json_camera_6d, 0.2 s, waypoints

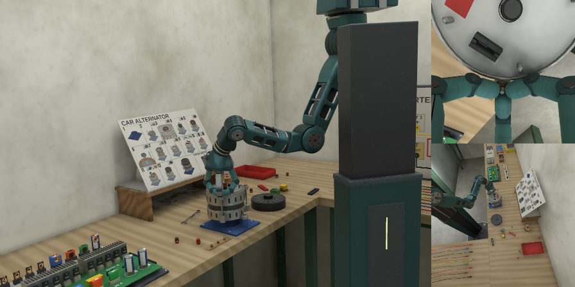R 19 176 1402, 6 98 17, 80 5 -59, 5, tips 0 -14 135, 11 6 135, -6 3 135. Base. Camera 552, -6 -98 -18
{"arm": {"position": [0.019, 0.176, 1.402], "rotation": [0.591, -0.177, 0.787, 0.805, 0.054, -0.591], "gripper": 0.005, "thumb": [0.000, -0.014, 0.135], "index": [0.011, 0.006, 0.135], "middle": [-0.006, 0.003, 0.135]}, "base": [0.000, 0.000, 0.000]}

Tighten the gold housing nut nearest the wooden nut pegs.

{"arm": {"position": [0.017, 0.180, 1.405], "rotation": [0.805, -0.152, 0.573, 0.590, 0.106, -0.801], "gripper": 0.000, "thumb": [0.000, -0.011, 0.134], "index": [0.002, 0.001, 0.129], "middle": [0.002, -0.001, 0.129]}, "base": [0.000, 0.000, 0.001]}
